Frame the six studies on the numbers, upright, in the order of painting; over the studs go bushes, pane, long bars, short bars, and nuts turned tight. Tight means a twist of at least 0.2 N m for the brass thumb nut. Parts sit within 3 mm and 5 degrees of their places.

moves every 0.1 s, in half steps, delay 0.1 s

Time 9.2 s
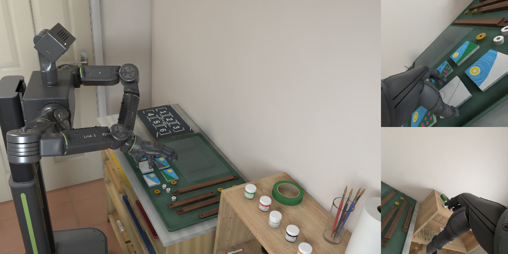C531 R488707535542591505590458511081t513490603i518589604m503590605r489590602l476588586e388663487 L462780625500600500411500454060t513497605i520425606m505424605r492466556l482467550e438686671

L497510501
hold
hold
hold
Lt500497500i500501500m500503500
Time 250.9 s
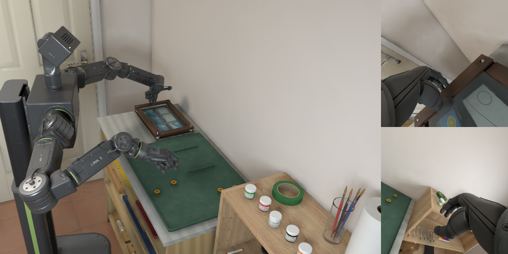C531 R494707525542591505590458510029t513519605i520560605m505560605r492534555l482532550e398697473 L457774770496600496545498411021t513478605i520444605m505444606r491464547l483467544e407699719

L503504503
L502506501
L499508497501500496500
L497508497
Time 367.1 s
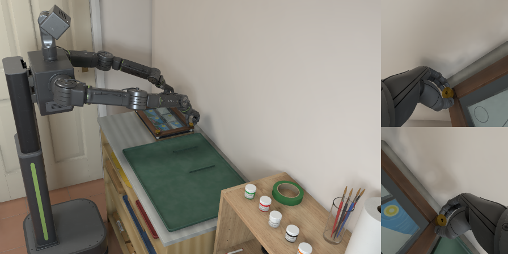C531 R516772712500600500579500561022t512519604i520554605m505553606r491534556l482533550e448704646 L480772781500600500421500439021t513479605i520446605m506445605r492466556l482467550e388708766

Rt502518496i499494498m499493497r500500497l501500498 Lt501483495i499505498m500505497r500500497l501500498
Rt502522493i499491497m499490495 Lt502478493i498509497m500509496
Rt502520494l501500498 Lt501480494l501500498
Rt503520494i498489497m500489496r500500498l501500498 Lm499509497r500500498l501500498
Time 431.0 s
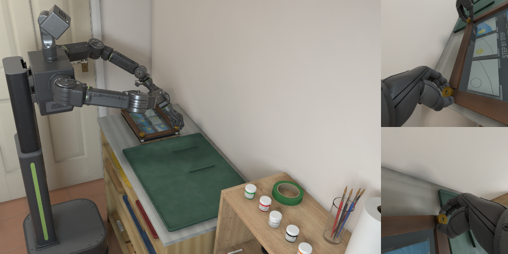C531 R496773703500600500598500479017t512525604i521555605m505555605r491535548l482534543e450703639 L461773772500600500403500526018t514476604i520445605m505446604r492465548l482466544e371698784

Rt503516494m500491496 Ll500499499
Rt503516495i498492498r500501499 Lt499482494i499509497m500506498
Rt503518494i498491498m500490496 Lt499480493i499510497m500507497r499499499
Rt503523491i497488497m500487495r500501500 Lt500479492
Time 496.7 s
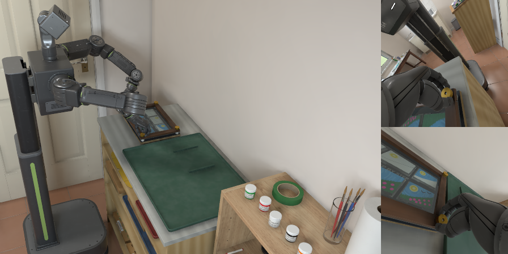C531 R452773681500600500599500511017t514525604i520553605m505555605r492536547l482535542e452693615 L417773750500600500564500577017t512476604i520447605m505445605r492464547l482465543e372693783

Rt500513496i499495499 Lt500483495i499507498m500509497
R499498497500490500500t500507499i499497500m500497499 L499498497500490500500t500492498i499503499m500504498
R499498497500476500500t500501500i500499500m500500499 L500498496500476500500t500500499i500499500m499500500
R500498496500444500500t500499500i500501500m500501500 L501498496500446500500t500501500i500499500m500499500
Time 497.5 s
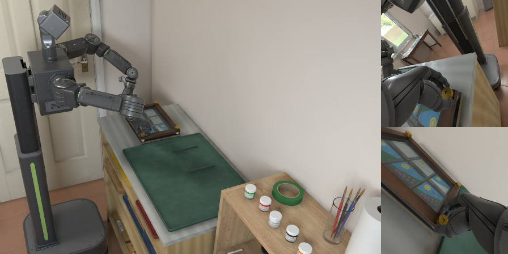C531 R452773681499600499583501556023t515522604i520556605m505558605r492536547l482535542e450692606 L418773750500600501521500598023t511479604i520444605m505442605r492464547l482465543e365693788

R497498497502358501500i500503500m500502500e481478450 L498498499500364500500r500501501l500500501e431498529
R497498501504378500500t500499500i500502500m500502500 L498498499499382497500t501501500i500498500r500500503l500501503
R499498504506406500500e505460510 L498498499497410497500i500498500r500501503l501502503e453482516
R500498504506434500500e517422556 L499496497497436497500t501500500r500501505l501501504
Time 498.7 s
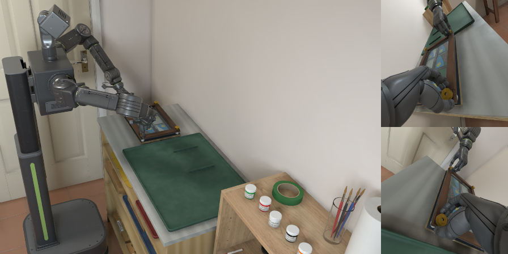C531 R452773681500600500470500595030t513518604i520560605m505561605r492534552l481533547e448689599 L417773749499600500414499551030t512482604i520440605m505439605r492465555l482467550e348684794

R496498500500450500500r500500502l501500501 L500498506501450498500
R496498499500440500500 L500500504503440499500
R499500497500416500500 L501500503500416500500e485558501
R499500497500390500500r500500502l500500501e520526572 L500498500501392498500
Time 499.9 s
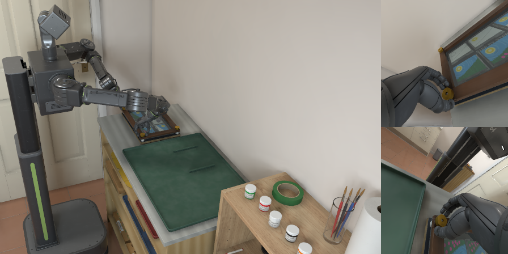C531 R452773681500600500400500498030t513518604i520560605m505561605r492534556l482533550e452694623 L418772750500600500425500433030t512482604i520440605m506439605r492466555l482467550e356702791

hold
R498500499500504500500t500502500m500499500 L498500499500504500500t500499500i500501500m499502500
R499500497500508500500t500505500i500496500m500496500 L500500500500508500500t500496500i500505500m499505500e501486503
R499500497500514500500 L498500499500514500500m500505500
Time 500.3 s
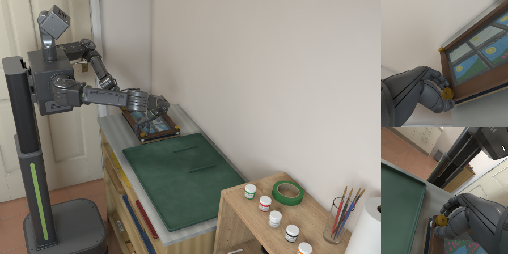C531 R452773681500600500400500498029t513519604i520560605m505560605r492534556l482533550e452694624 L418772750500600500425500434029t512481604i520440605m505440605r492466555l482467550e357701791

R499498497500518500500t500504500m500496500 L498498499500518500500t500496500i500505500m500505500
R498498499500528500500t500499500i500497500m500496500 L498498499500528500500i499501499m500501499
R496498499500542500500t501507499i500499500m500498500e498496471 L497498501500542500500t501486496i499505498m500505497r500500498l501500499
R498500499501576498500t502519494i499493498m500493497r500500498l500500498 L498500499500576500500t502475491i498509497m500510495l501500498
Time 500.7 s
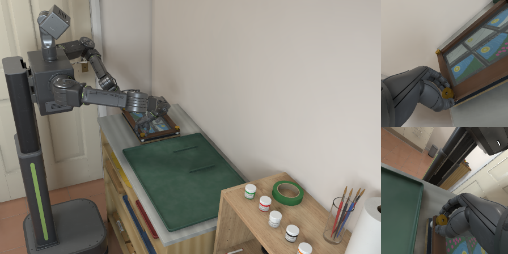C531 R452773681500600500400500509022t512521605i520556605m505556605r492534556l482533550e452694622 L418772750500600500418500442022t513479604i520445605m505445605r492466555l482467550e355699791

R498500499501608498500t503522493i499493498m499493497l501500498e488488418 L497500501500608500500t503468486i498514496m499513494r500500497e438460523
R498500499500634500500t504522492i499492497m499492496r500500497 L498500499500634500500l500500498
R496498499502640501500t504524491i499490497m499491496l501501498 L496498499498640499500t503468486i498516495m499513495r500500498l500500498e462444515
R496498500504618501500t505527488i499489496m500489495r500500498e479486421 L498498499496618499500i498517494r500500498e478460507
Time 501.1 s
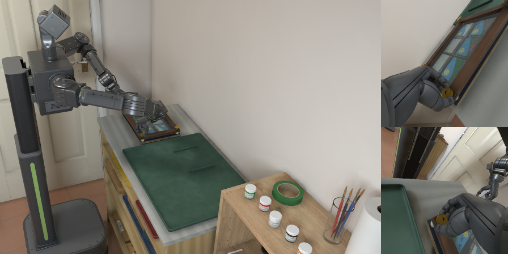C531 R452773680501600499420501561018t511525604i519555604m505555604r492534553l482533548e451692611 L417773750498600501400498495017t514476604i519445605m504447603r492466552l482467547e347694794

R496496500504588501500t505529487i498487496m500488495r500500498l500500498 L500496500497588497500t503470486r500500498l500500498
R496498500502562501500t506530486i498486495m500487494r500500498l500500498e488498463 L501498498497562497500t502473489i498515495m501513495r500500498
R497498501502550501500r500500498 L499498497499550497500t501478491i499512496m501510496r500500498l500499498
R497498501500546500500t506528487i498487496m500488495r500500498l500500498 L498498499498544499500t500483494i499509497m501507497r500499498e561430476
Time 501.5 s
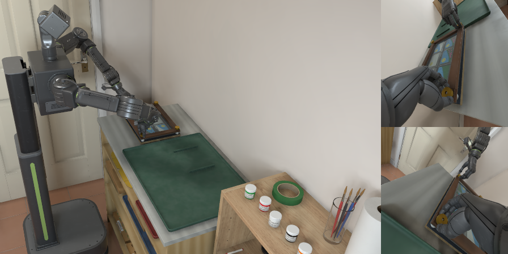C531 R452773681500600499462501592017t511525604i520554604m505554604r492534550l482534545e448690599 L417773750499600500411500546017t513476604i519446605m504447604r492466549l482466545e347685795

R497498501500546500500t506526489i498489497m500490496r500500498 L499498502501542498500t500484495i500508498m501506498l500499498e548448480
R497498501500546500500t506523491i498490497m499491497r500501498l500501499 L501498503503542499500t501487496i499507498m501505498r500499499e523490492
R497498501501548498500t505521492i499490497m499492497l500501499e507442533 L500500500503546499500t501488497i499506498m500505499l500499499
R496498500500548500500t504519493i499491497m500493497e506444534 L498500499500550500500t500491498i499505498m500503499r500499499
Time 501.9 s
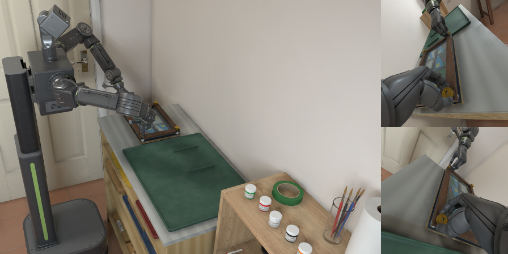C531 R452773680500600499486501599017t512525604i519555605m505555604r492535548l482534543e448683601 L418773750500600501424499565018t514477604i520446605m505446604r492465548l482465543e352680793

R493498502502548501500t503518494i499491497r499501499l500501499 L498498499498552499500t499485495i499508497m500506498
R492498503501550503500t503517494e490536464 L497498501498552499500t500477491i499512496m500509496r499499499
R495498502502552501500t505519493 L496498499498552499500t501471488i498515495m500512495
R498500499500566500500t507521492m499492497r500501499 L496498499498566499500t502470486i498516494m499513494
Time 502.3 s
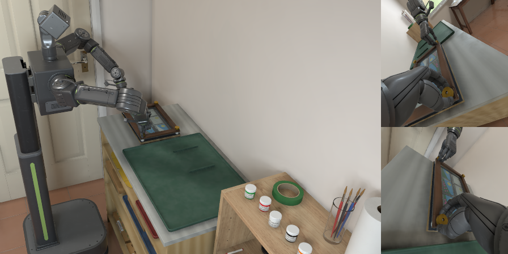C531 R452773681499600499512501599017t510524604i520554604m505555604r491536547l482535543e447685598 L418773750500600500445499584017t513476604i520446605m505447604r491464547l482465543e349690794

R500500500499596497500t507524490i498491497m499491496 L494498498500594500500t502470487
R503498499499624497500t507528488i498489496m499489495e489592489 L496498499500622500500t503472488i498514495m500511495e573534472
R504498500501644496500t507529487i498487496m500488495e504578527 L497498497498640499500t502475490i498513496m501510496e597522458
R504496500504646495500t507530486i498486495 L497500497498642499500t502479492i499510497m501508497
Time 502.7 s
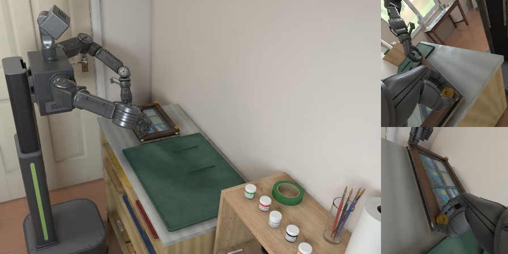C531 R452773681498600498563502577017t512525604i519555604m504554604r491536547l482535542e445698594 L417773750500600501499499600017t512476604i519446605m505447604r491464547l482465543e357695791

R502498501503634497500e525540585 L496498499498632499500t501483495i499508498m500506498e602498447
R500496500501608496500t506529487e531502593 L496498499500604500500t501486496i499507498m499505498e586486454
R500496500499568497500t506527488i499487496m500490496 L497498501500566500500t500489497i499505499m500503499
Rt506526489i499488496 Lt500491498i499504499m500502499
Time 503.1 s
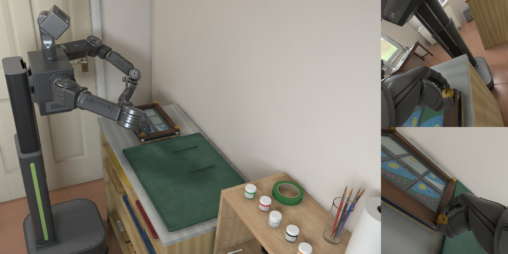C531 R452773681499600501597501526017t512525604i519555604m505554604r491536547l482535542e449702606 L417773750500600499557501582018t513477604i520446605m505447605r491464547l482465543e370694785

Rt505525490m500491497 L497498501502512501500t499489497i499506498m500503499
Rt505523491i499489497m500492497 Lt500488497i499507498m500504499
Rt505521492i499490497 Lt500485496i499508497m500506498
Rt504517494i499492497m499494497 Lt500488497i499507498m500505498
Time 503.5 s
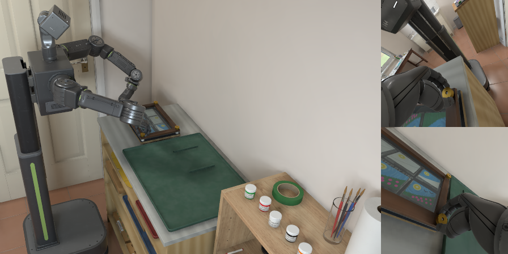C531 R452773681500600500598500521017t512525604i520555605m506554605r491536547l482535542e450701608 L417773750500600500561500579018t513477604i520445605m505446605r491464547l482465543e371694784

R500498500500488500500t501507498i499497499m500497499 L498500499500486500500t500495499i500503499m500502499
R500498500500468500500t499500500i499500500m500501500e497482480 L496500499500468500500t500501500i500499500m500499500
R501498498500434500500t500499500i499501500 L497500497500434500500t500501500m500498500e463496524
R498498499500400500500t500499500i500502500m500502500 L499500497501404498500t500502500i500498500m500498500
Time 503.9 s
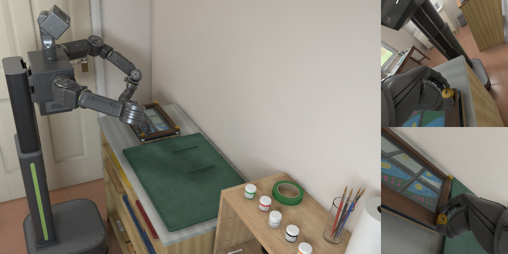C531 R452773681500600500594500534021t512523604i519557605m505556605r491536547l482535542e449699606 L417773750500600500549500587021t512479605i520444605m505445605r491464547l482465543e369694785

R498498499500374500500t500498500i500502500m500502500 L498498499501380498500t500502500i500497500m500497500
R496500499500362500500t499497500i500504500m500504500e481456439 L498498499500370500500t501503500i500496500m500496500e411484543
R497498497502366501500t499497500i500503500e486454463 L498498499498372499500m500497500e413490537
R494500498504372501500m500502500e501438503 L498498499498378499500t500502500m500497500r500500503l501502502e442496523
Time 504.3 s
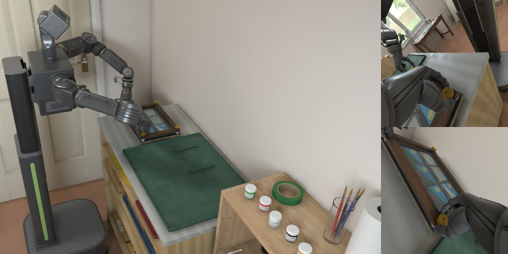C531 R452773681500600498550502587028t512520604i519562605m505559605r491536547l482535542e446692596 L417773750499600501486499599028t513482605i520441605m505441605r491464547l482465543e356691792

R493498502506390502500i501500500e516408549 L500496500498394499500i500499500r500501503l500501502e437490525
R497498501504416500500i501496500e520406572 L498496499497418497500r500502506l500502505
R502498501503440497500i502494500 L496496499497440497500e470494510
R508498501501456496500i501496500 L496498499499454497500r500501504l500500503
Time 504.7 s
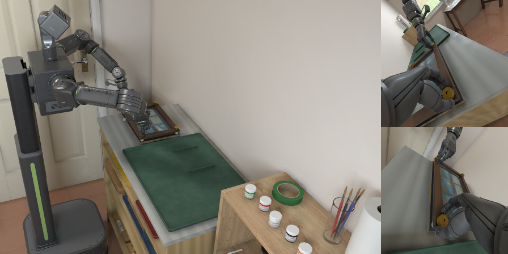C531 R451773681499600500503500600029t512519604i519562605m505560605r491536547l482535542e448683600 L417773750499600501443499582030t513482604i520440605m505440605r491466552l481467546e349690794

R504498501501458498500t500499500i501499500r500499502l500499502 L499498497500458500500l501500501
R498498499500458500500t501499500r500499503 L501498496500460500500r500500502l501500501e505474498
R497498497501456503500m500501500r500498506l501498505 L500498496500462500500l501500501e503482499
R497498497502448501500l500499503e495562485 L497498497500454500500l500500501e478520507
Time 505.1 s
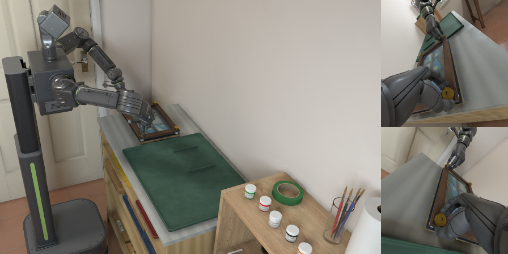C531 R452773681500600499478501597029t512518604i520560605m505560605r492535550l482534545e448687599 L418773750500600500424500565030t513482604i520440605m505440605r491466555l482467549e347686795

R496498499502434501500r500499504l500500503 L495498496499438502500l500500501
R496498499500420500500l500500501 L496500499500422500500
R496498499500402500500r500500502l500500501 L499498502501406498500
R498498499500384500500l500500501e520532576 L502498505501388496500
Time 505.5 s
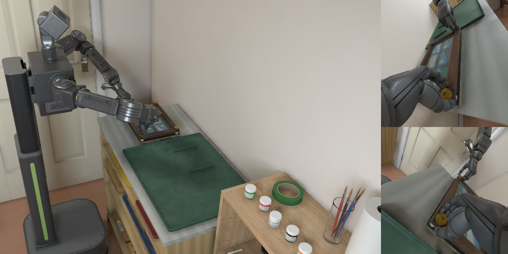C531 R452773681500600499447501585030t513518604i520560605m505561605r492534554l482534548e448693599 L417773749498600500408498539030t513482605i520440605m505440605r491466555l482467550e343692796

R498498499502376501500l500500501e522520592 L504496506501380496500
R497498501502380501500r500500501e521506600 L505496504501384496500i500499501
R497498501502406501500l501500501 L504496501501408496500
R498498499500442500500 L500496500501442496500
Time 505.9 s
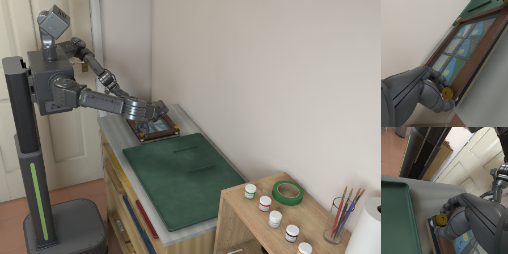C531 R452773681500600501405500531030t513518604i520560605m505561605r492534555l482534549e451697614 L417773750499600500404499473031t513482605i520439606m505440605r491466555l482467550e343703794

R499498497498472499500
Rl500499501
hold
L499500497
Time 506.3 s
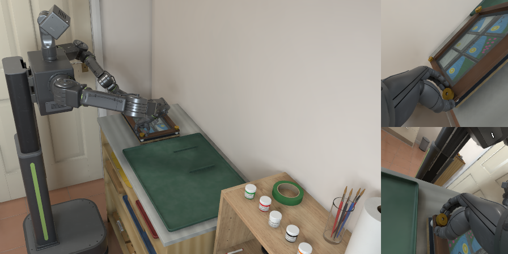C531 R452773681500600500402500519030t513518604i520560605m505561605r492534556l482533550e452697617 L417772750500600500408500462031t513482605i520439606m505440605r491466555l482467550e345705794

Rt500502500i500499500m500498500 Lt500497500i500505499m500502500
R494500498t500504500i500496500m500496500 L498500499500504500500t500495500i500507499m500504500
R493498497500498500500 L498500499500506500500t500495500
R493498497t500504500i500496500m500496500 L497500501500506500500t499500500i500505500m500504500
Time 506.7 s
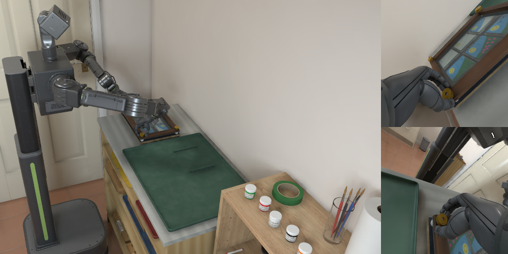C531 R452773681500600500402500519024t513521604i520557605m505558605r492534556l482533550e452697617 L417773750500600500407500463023t513480605i520445605m505443605r491466555l482467550e345705794

Rt500503500i500496500m500496500 Lt500501500i500504501m500504501
Rt500499500m500496500 Li500504500m500504500
Ri500496500m500501500 L498500499500506500500i500499500m500505500
Rt500501500i500501500m500499500 L498498499500528500500m500505500
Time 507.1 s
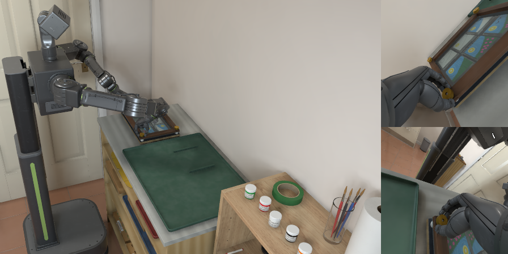C531 R451773681500600500402500518021t513521604i520554605m505555605r492534556l482533550e452697617 L418773751500600500406500465021t513481605i520447606m505447605r491466555l482467550e344705794

Rt501512498i499496499m500495499r500500499l500500499 L496498499500552500500t500493499i499505499m500502499
Rt502520494i498492497m500491496r500500497l501500498 L496498499500574500500t501482495i499510497m500506496r500500498l501500499
Rt501517495i499493498m500492497 L497498497500584500500t501482495i499510497l501500498
Rt501518494i499492497m499491496l501501498 L499498497498588499500t501481494i498511496m500507496r500500497
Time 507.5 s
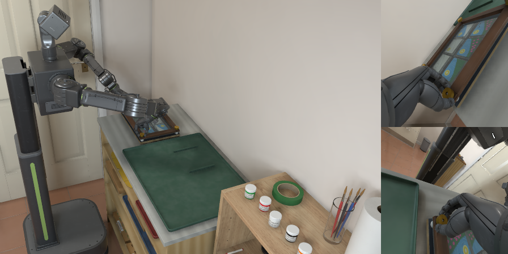C531 R451773681500600500402500518017t513524604i520553605m506555605r492534553l482533548e452697617 L417773750499600500400499497018t513479604i520448606m505448604r491466554l482467549e340701795

Rt501519493i499492497m499490496r500500498l501500498 L499498497498588499500t501480494i498512496m500508497l501500498
Rt502522492i498491497m499489496r500500498 L499498497498588499500r500500498l501500498
Rt502524491i498490497m500488495r500500498l500500498 L498498499499586497500r500500498e533448498
Rt502525490i498489496m500487494r500500498l500500498 L500498500501586498500r500500498l500500498e529474496
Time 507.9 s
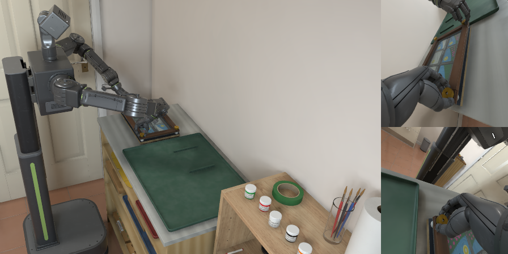C531 R451773681500600500402500518017t513524604i519553605m505554605r492534551l483533546e452697617 L417773750498600500410499544018t513479604i520448605m505449604r492467552l483467546e341694796

Rr500500498 L501498503501586498500
Rt502522492i499490497m499489495r500500498l500500498 L500498500499588497500t500479493i498513496r500500498l500500498
Rt501517494i499493497m499491496r500501498 L499498497497590497500t499477492i497514495m499508497r500499498
Ri499493498l500501499 L497498497496590499500t498474490i497516494m499509496l500499499
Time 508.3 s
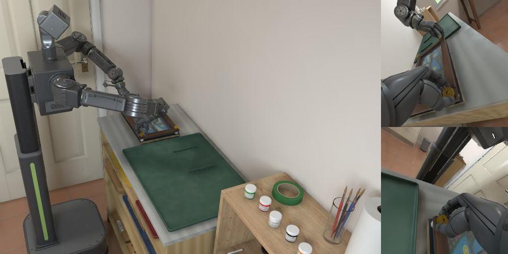C531 R451773681500600500402500518017t513524604i520553605m505555605r492534549l482533544e452697617 L417773751499600501439499579017t516478604i521447606m505449604r492467549l482467544e344695795

Rr500501499 L498498495498590499500i497517493m499510495r500499498l500499499
Rr500501499 L498498495498590499500t498474490e554522482
L498498495500590500500t497477492i498516494m500508497r500499499l500499499
L497496497500590500500t497475491i497516494m500508497
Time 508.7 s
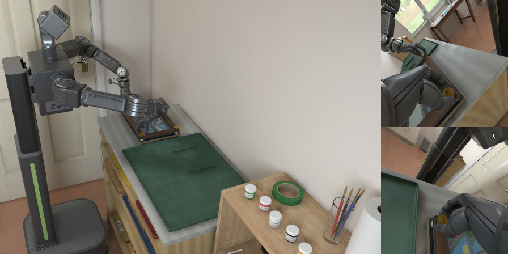C531 R451773681500600500402500518017t513525604i520553605m505555605r492535548l482534543e452697617 L417773750500600500483500598016t516478604i520447606m504450604r492465548l482466543e351699793

L497498497500584500500t497473489i497517493m500508496r500499499e566502474
L498498499500562500500r500499499
L498498499500536500500
hold
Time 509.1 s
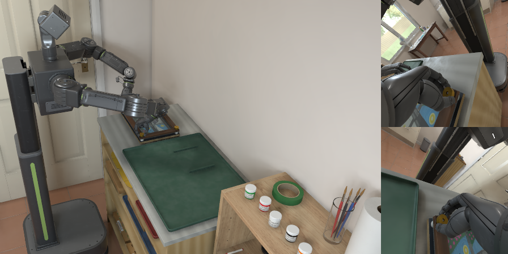C531 R451773681500600500402500518017t513525604i520553605m505555605r492535548l482534543e452697617 L417773750500600500518500598016t516477604i521447606m504450604r492464547l482465543e358699790

Lt495474489
hold
hold
L499496497500496500500t496487496i498509497m501504498
Rt500516494r499501499l500501499 L499498497500488500500t500501500i500501500m500501500
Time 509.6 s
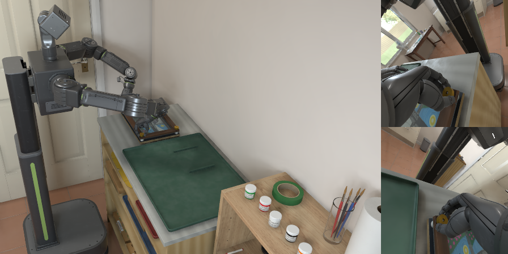C531 R451773681500600500402500518017t513525604i520553605m505555605r492535548l482534543e452697617 L417773750500600500521500598016t517477604i521447606m504450604r492464547l482465543e360699790

L499498497500470500500i500499500m500499500
L496498499500448500500t499501500i500499500m500498500
L498498499500418500500t499501500i500498500m500497500e444484523
L498498499500392500500t500502500i500498500m500497500
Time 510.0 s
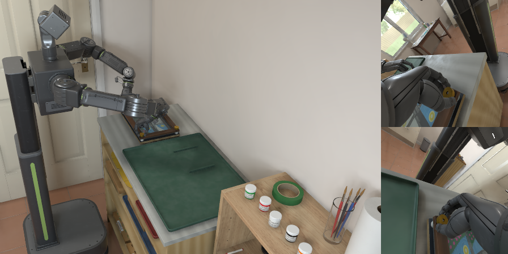C531 R451773681500600500402500518017t512524604i520553605m505555605r491536547l482535543e452697617 L417773750500600500498500600021t516480604i521445606m504448605r492464547l482465543e355699792

L497498501500378500500t499505499i499493499m500492500r500500502l500500502
L497498501501372498500t497505500r500501503l500501503
L498498499501382498500t497502500m501494500r500502506l500502505
Re500504504 L498498495496394499500t498499500i499497500e469478507
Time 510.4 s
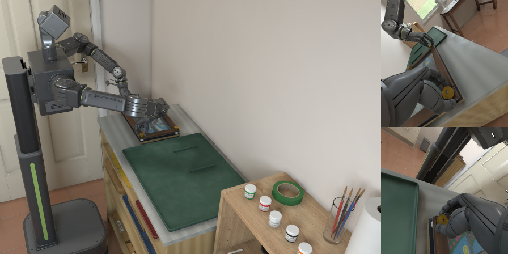C531 R451773681500600500402500518017t512524604i520553605m505555605r491536547l482535543e452697617 L417773751499600502443498582031t515484604i521440605m504441605r492465549l482466545e347695795

L499496491494404498500t499498500r500500503l500500503e459526506
L498498493496406499500m501500501r500500502l501500501e454562504
L501496498499404497500i500500501r500500502l501500501
L503496503501424496500l501500501
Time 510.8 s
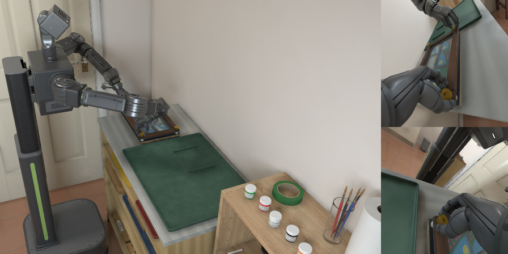C531 R451773681500600500402500518017t512524604i520553605m505555605r491536547l482535543e452698617 L417773750498600500407498536032t513483604i520438605m506438606r492466554l482467549e339698796

L505496504502452494500i500501500l500500501
L502498505501478496500r500500501l500500501
Rt501519494i499491497m500489496
Rt500516495i499492497m500490496 L498498499
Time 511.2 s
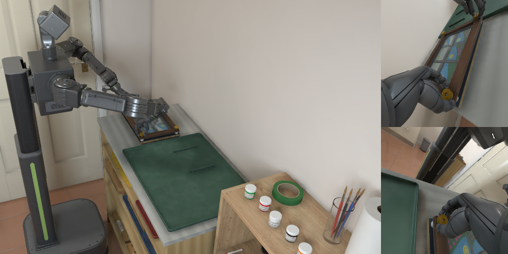C531 R451773681500600500402500518017t512524604i520553605m505555605r491536547l482535543e452698617 L417773751500600500401500516031t513483604i520439605m506439606r492466555l482467550e337702796

hold
Ri499493498 Lt499496500i500504500m500505499
L497500501m500506499
L499500502t500496500i500504500
Lt500496500i500504500m500505500
